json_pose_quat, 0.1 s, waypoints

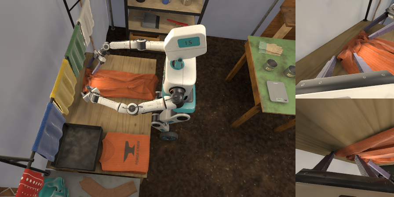R 778 -122 826, 53 55 -64, -67 74 9, 86. L 769 92 822, 53 -55 -64, -66 -74 9, 72. Base. Camera 264 866 2304, -1 -46 -89, -99 -9 6
{"right": {"position": [0.778, -0.122, 0.826], "rotation": [0.377, -0.309, 0.853, 0.189], "gripper": 0.086}, "left": {"position": [0.769, 0.092, 0.822], "rotation": [0.189, 0.854, -0.304, 0.379], "gripper": 0.072}, "base": [0.000, 0.000, 0.000]}

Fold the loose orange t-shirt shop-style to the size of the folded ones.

{"right": {"position": [0.779, -0.122, 0.825], "rotation": [0.377, -0.310, 0.853, 0.188], "gripper": 0.079}, "left": {"position": [0.771, 0.090, 0.820], "rotation": [0.188, 0.853, -0.306, 0.379], "gripper": 0.066}}
